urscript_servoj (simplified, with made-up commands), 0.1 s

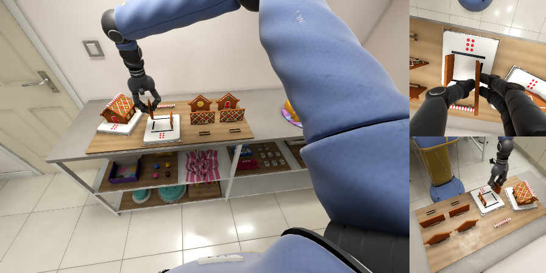R joints 115 8 -114 87 -71 21 79, 829 80 163, 7 -1 -100, 2 100 -1, 3, tips 0 -15 176, 15 10 178, -15 10 178. Torso joints 657. Base. Camera 136 -23 614, 68 -18 -71, -26 -97 0
servoj([2.0005, 0.1443, -1.9896, 1.5103, -1.2364, 0.3709, 1.3704])
rq_move(251)
set_thumb([0.000, -0.015, 0.176])
set_index([0.015, 0.010, 0.178])
set_middle([-0.015, 0.010, 0.178])
set_torso([0.657])
set_base([0.000, 0.000, 0.0000])

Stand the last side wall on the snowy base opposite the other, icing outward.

servoj([1.9579, 0.1020, -1.9910, 1.4685, -1.2341, 0.3393, 1.4732])
rq_move(255)
set_thumb([0.000, -0.004, 0.172])
set_index([0.015, 0.000, 0.174])
set_middle([-0.015, 0.003, 0.175])
